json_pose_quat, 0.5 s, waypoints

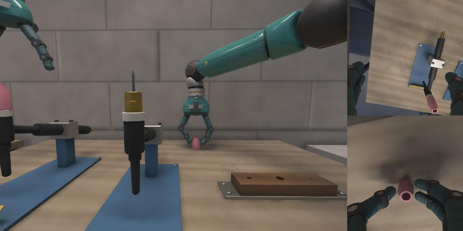R 640 -164 33, 0 -2 -100, -30 -95 2, 29, tips 0 -23 145, 12 23 146, -12 23 146. L 582 314 257, 0 0 -100, 0 -100 0, 126, tips 0 75 145, 12 -74 147, -12 -74 147. Base. Camera 187 -14 161, 98 -15 -9, -15 -99 0
{"right": {"position": [0.640, -0.164, 0.033], "rotation": [0.008, 0.989, -0.151, 0.000], "gripper": 0.029, "thumb": [0.000, -0.023, 0.145], "index": [0.012, 0.023, 0.146], "middle": [-0.012, 0.023, 0.146]}, "left": {"position": [0.582, 0.314, 0.257], "rotation": [0.000, 1.000, 0.001, 0.000], "gripper": 0.126, "thumb": [0.000, 0.075, 0.145], "index": [0.012, -0.074, 0.147], "middle": [-0.012, -0.074, 0.147]}, "base": [0.000, 0.000, 0.000]}

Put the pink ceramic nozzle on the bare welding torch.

{"right": {"position": [0.640, -0.163, 0.030], "rotation": [0.003, 0.988, -0.153, -0.001], "gripper": 0.004, "thumb": [0.000, -0.014, 0.144], "index": [0.012, 0.014, 0.145], "middle": [-0.012, 0.015, 0.146]}}
